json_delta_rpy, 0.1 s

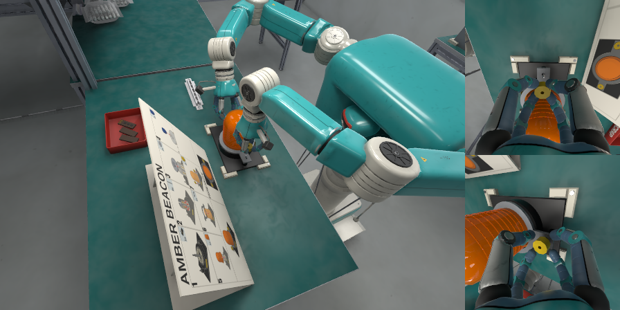R 455 -251 808, 5 46 -89, -76 -56 -33, 36, tips 0 -25 123, 25 0 123, 0 25 124, -24 0 123. L 469 -87 847, -1 1 -100, 76 65 0, 19, tips 0 16 122, 17 0 122, 0 -16 123, -16 0 123. Camera 733 271 1398, -30 -51 -81, -90 42 7

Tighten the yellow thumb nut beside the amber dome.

{"right": {"position": {"x": -0.3, "y": -0.7, "z": 0.1}, "rotation": {"roll": -1.0, "pitch": -5.3, "yaw": 10.1}}, "left": {"grip": 0.03}}
